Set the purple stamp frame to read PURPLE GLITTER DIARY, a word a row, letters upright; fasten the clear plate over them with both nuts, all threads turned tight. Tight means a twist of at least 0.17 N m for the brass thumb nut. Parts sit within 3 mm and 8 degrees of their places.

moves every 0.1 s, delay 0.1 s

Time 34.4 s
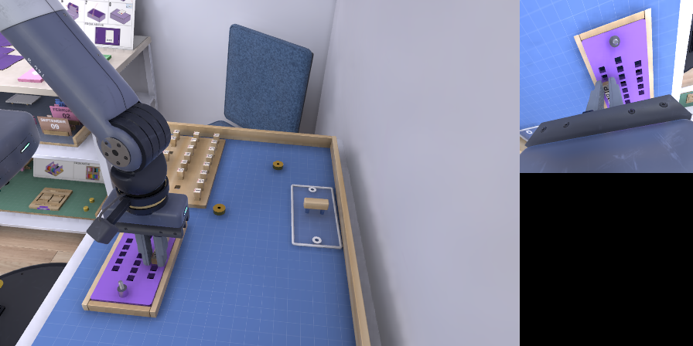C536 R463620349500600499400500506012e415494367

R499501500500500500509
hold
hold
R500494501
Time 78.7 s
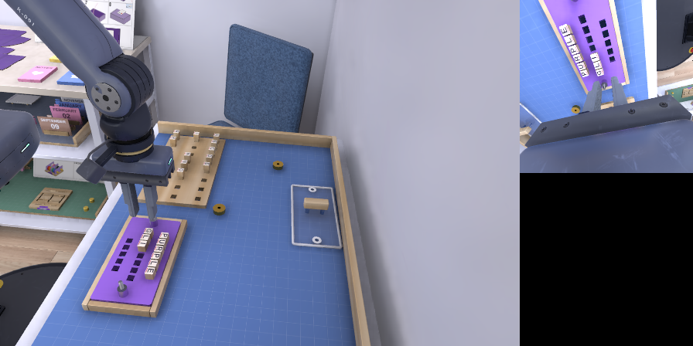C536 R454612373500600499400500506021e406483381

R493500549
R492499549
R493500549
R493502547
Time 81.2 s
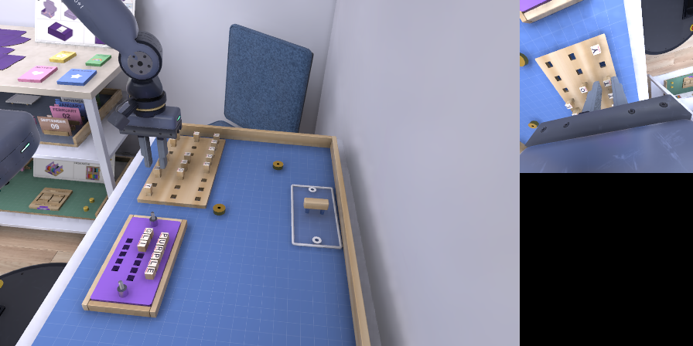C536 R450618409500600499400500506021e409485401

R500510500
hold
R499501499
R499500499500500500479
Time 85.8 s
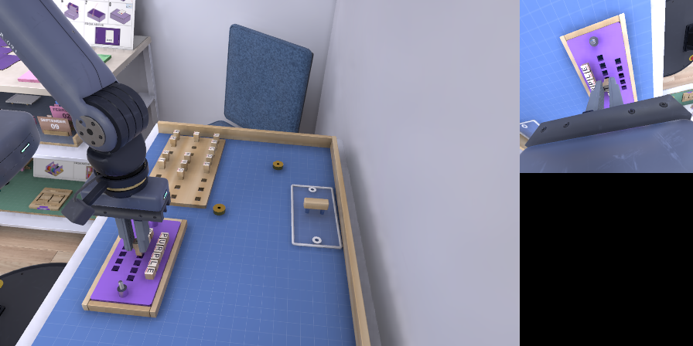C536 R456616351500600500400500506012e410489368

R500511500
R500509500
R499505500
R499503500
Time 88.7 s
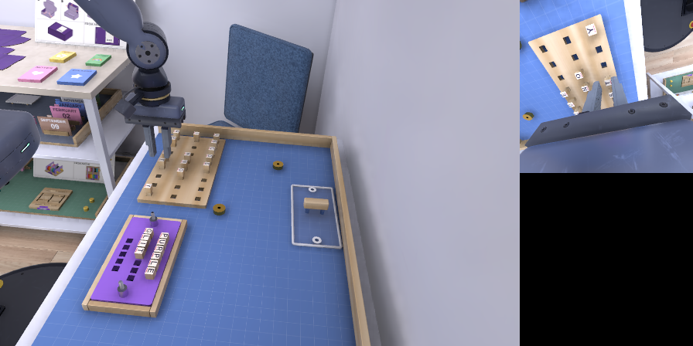C536 R451615417500600499400500506021e407485405

hold
hold
hold
hold
hold
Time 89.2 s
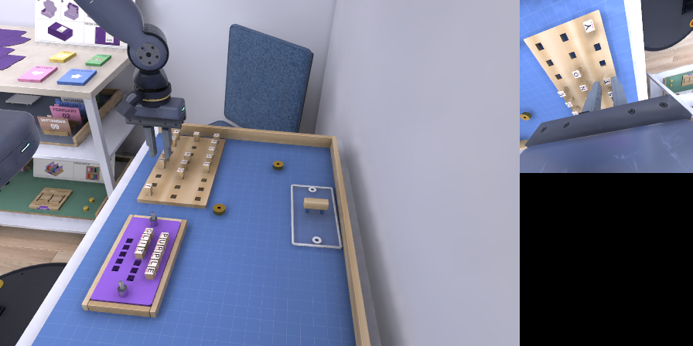C536 R451615417500600500400500506021e407485405

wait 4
R499506499
R499512499
R499513499
R500510499
R499505499
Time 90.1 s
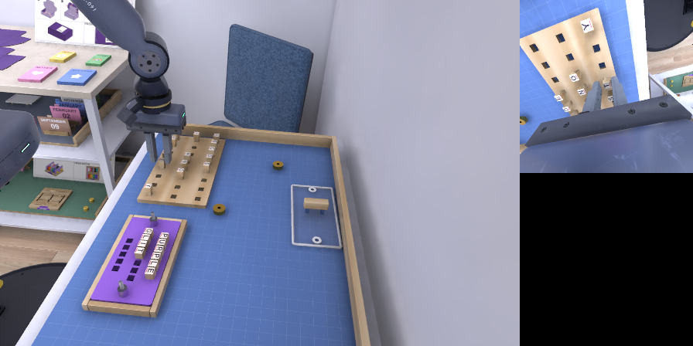C536 R450619417500600500400500506021e410488406

hold
hold
R500499499500500500479
hold
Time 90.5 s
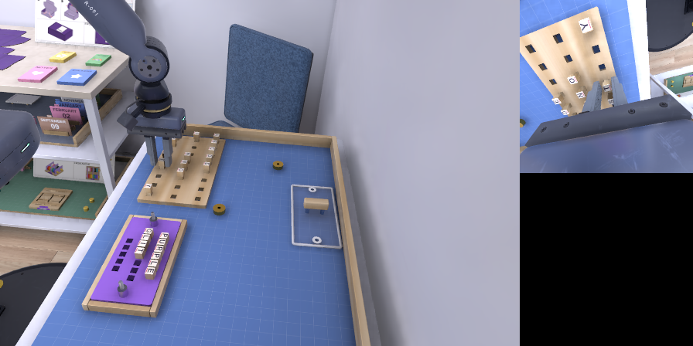C536 R450620417500600500400500506021e411488406

hold
R499500500
R499498500
R499490500
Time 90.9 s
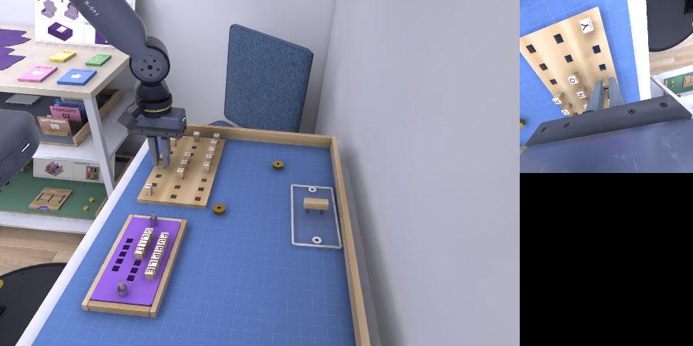C536 R450620417500600500400500506012e410488406

R500480497
R500471487
R501467474
R503476460
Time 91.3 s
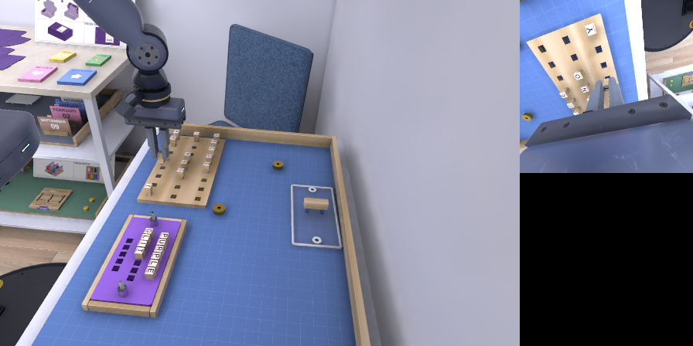C536 R451611413500600500400500506012e403481401

R504489450
R504497444
R504499443
R504499443
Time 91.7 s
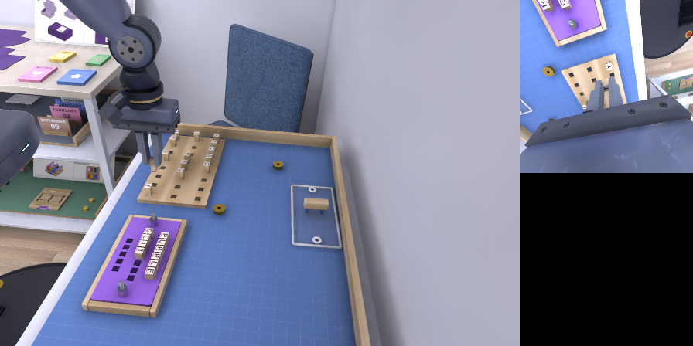C536 R452606392500600500400500506012e402480389

R504500443
R505500444
R505500445
R504503446
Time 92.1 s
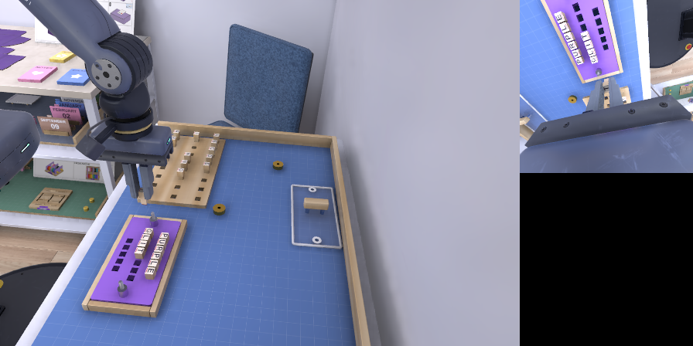C536 R454606367500600500400500506012e403481377

R504507450500500499500
R502512464
R501513480
R500509493
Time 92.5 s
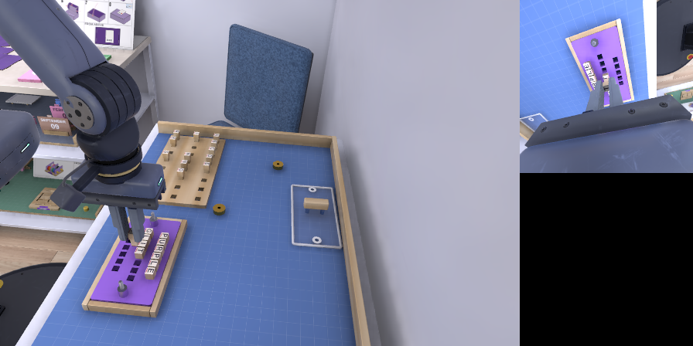C536 R455610349500600500400500506012e406486368

hold
hold
hold
R500499500
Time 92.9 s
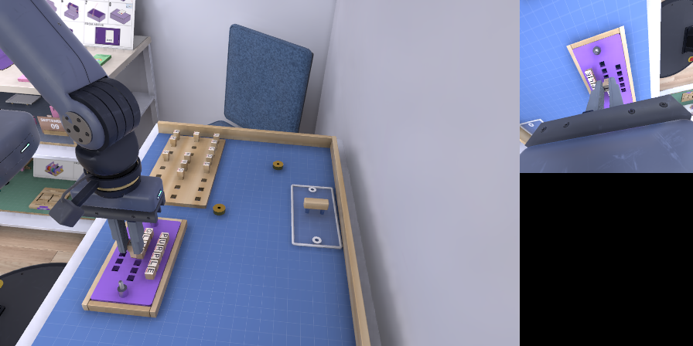C536 R455612348500600500400500506012e407486367

hold
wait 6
R499500501
hold
hold
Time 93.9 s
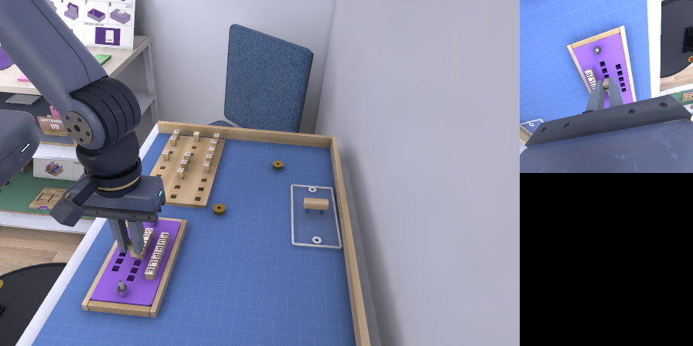C536 R455612348500600500400500506012e407486367

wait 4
R500505499
R500510499
R500511499
R500510500
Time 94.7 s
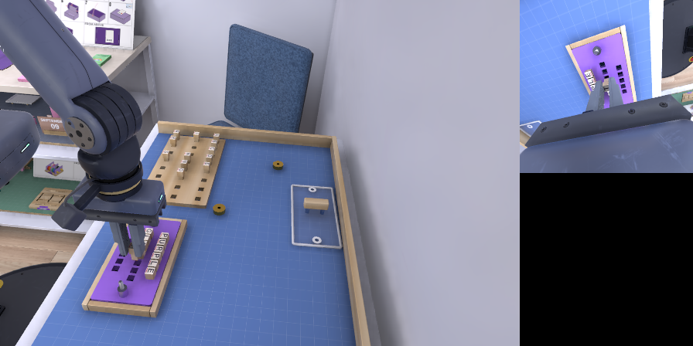C536 R456615348500600500400500506012e409488366

R499510500
R499510500
R499509500
R500506500
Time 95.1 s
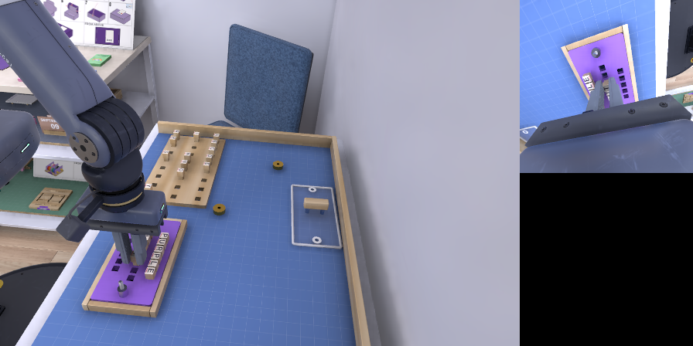C536 R456619348500600500400500506012e411491365

R499503500
hold
hold
R499501500500500501510
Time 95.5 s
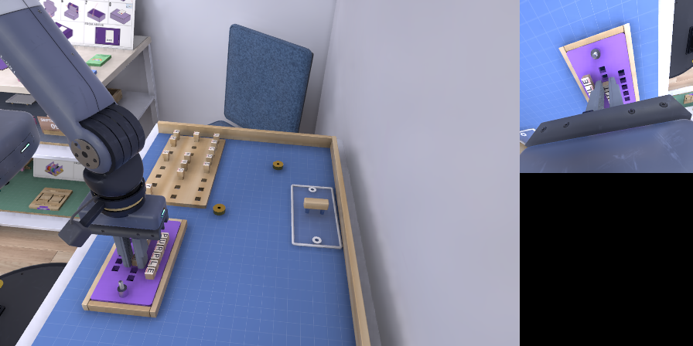C536 R456620348501600500400501506012e412491365

R499501500500500501509
hold
hold
R500494501
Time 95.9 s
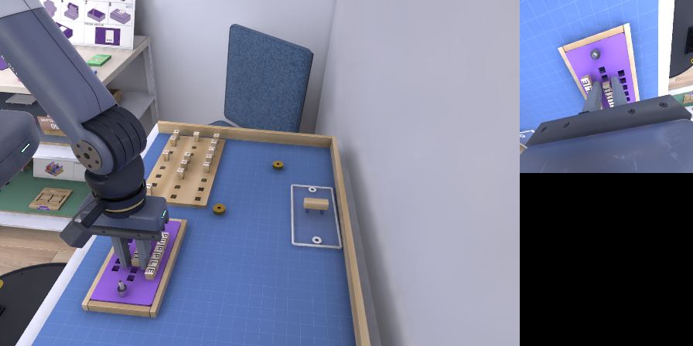C536 R456621348500600500400500506021e412492365

R500486502
R502481511
R507479527
R511483541
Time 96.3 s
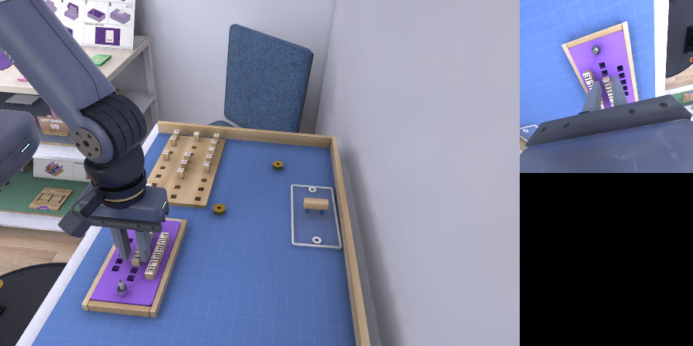C536 R457615351500600500400500506021e409488370

R513491548
R513498550
R513500550
R514500551
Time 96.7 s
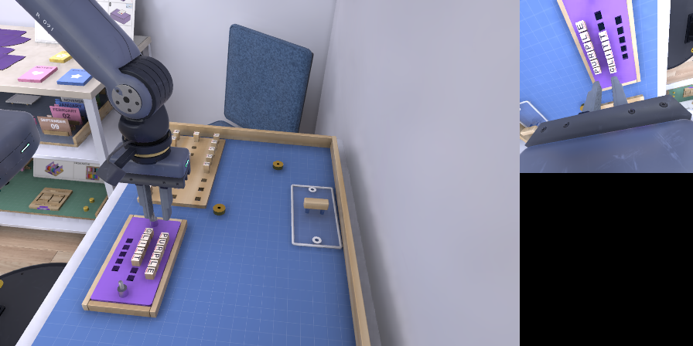C536 R463612372499600500400500506021e411487382

R514500551
R513500550500500500500
R514499550
R514500549
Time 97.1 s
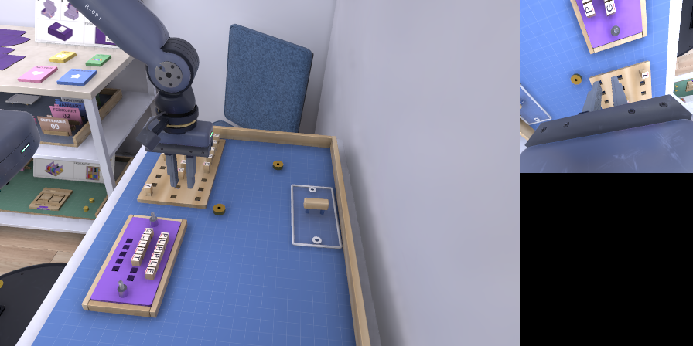C536 R469612394500600499400500506021e414490394

R513503548
R510505540
R506507526
R503506513
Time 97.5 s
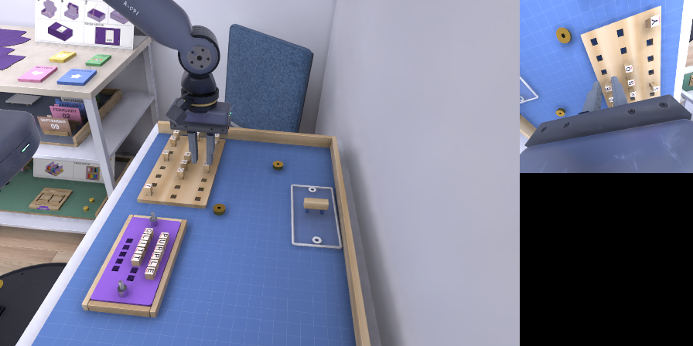C536 R475613413499600499400500506021e418494403

R501504505
hold
hold
hold
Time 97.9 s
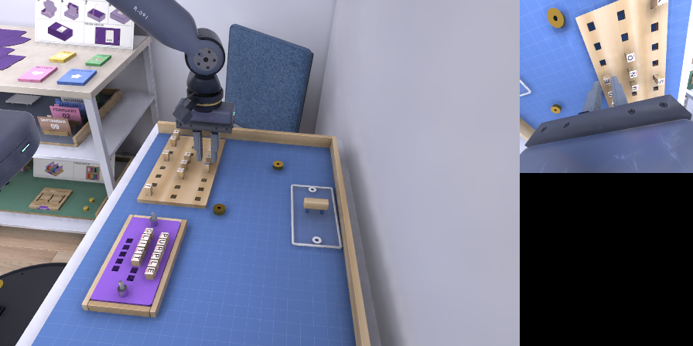C536 R476615416500600500400500506021e419495404

hold
hold
R499498498
hold
R499499499
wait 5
R499505499
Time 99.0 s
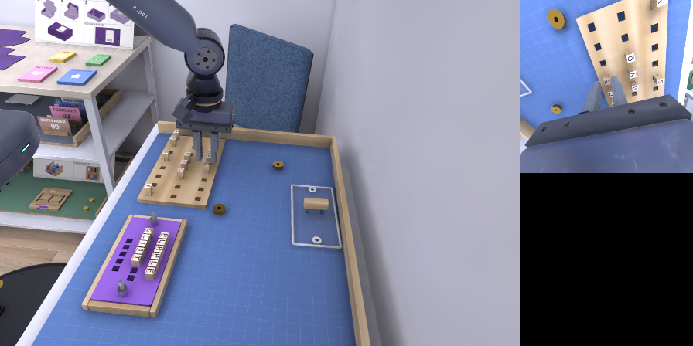C536 R476615415500600500400500506021e418495403

R498511499500501499500
R498513499
R499510499
R499505499
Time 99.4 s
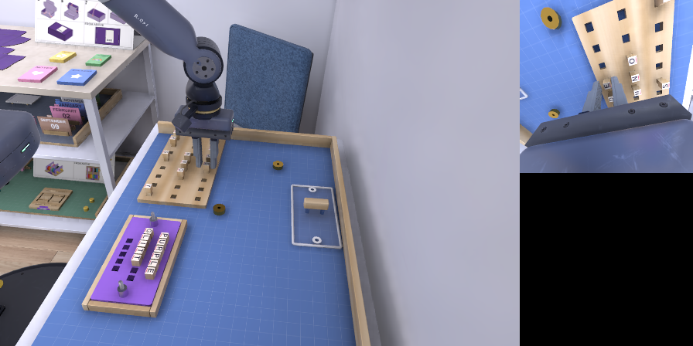C536 R475620415500600499400500507021e421497404

R499501499
hold
R499500499500500500479
hold
hold
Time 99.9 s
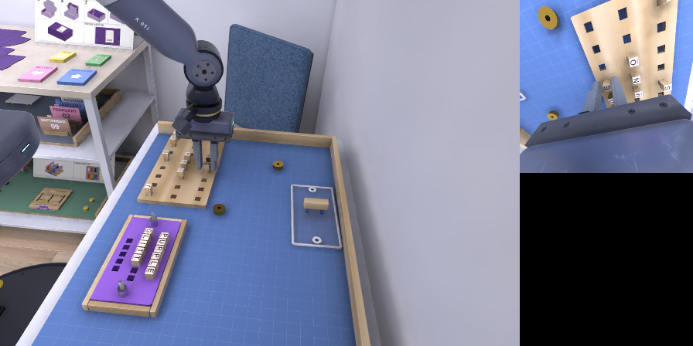C536 R475621415500600499400500507013e421498404

hold
R499497500
R499490500
R499482498
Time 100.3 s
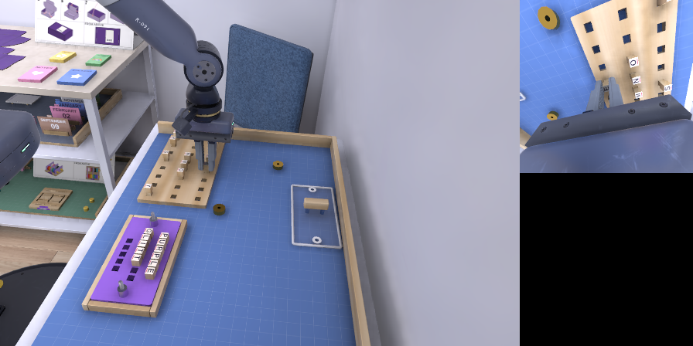C536 R475620415500600499400500507012e420497404

R497472490
R494466481
R490474467
R487487455
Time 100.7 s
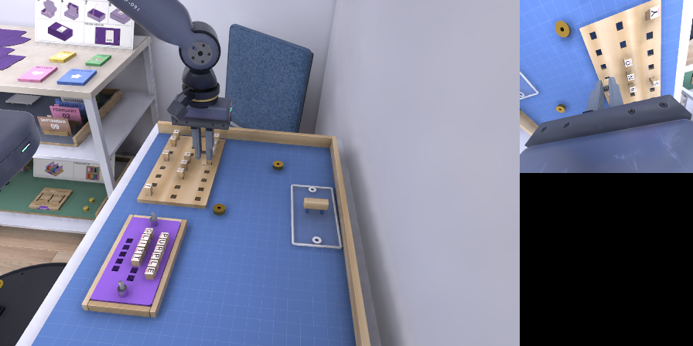C536 R474608410501600500400501507012e413489398

R486495450
R486498450
R485499449
R485499449
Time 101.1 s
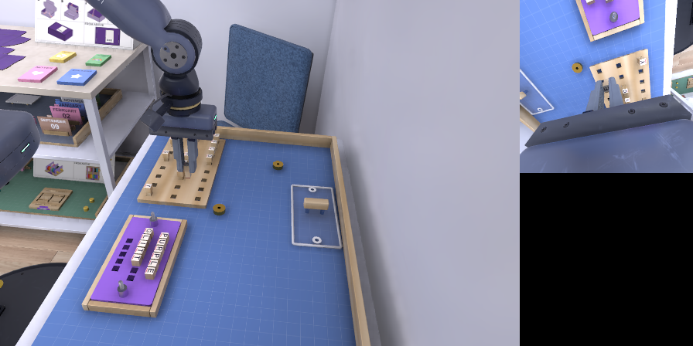C536 R468606388500600500400500507012e409485387

R486499450
R486499450
R485500450
R486500450
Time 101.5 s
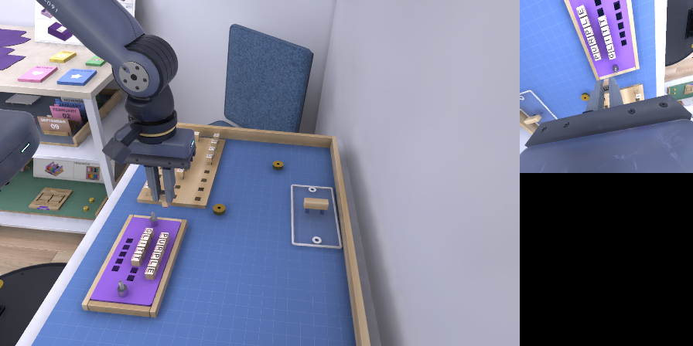C536 R461606366500600500400500507012e406484376

R487503452
R488507456
R491512470
R495513484
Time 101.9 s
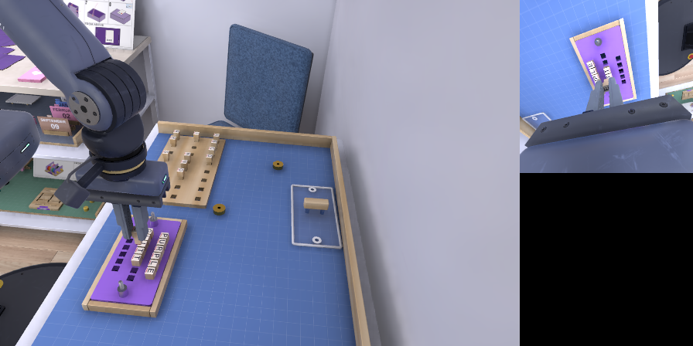C536 R456608346500600500400500507012e405485367

R498508494
R499502498
hold
hold
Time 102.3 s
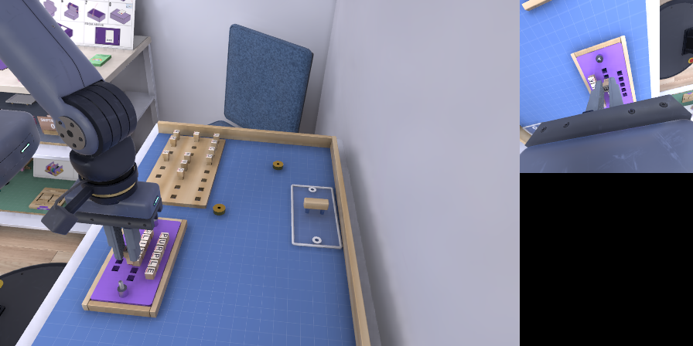C536 R455611344500600499400500507012e406487366

hold
hold
R500500501
hold
R500499501
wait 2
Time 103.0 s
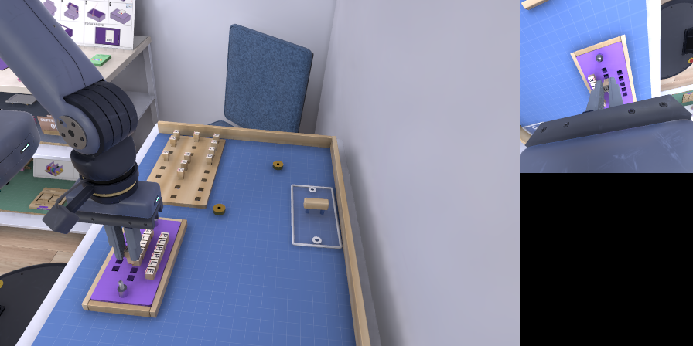C536 R455611344500600499400500507012e406487366

hold
hold
R499500500
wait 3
R499506499500499500500
R499512498
R499512499
R499509500
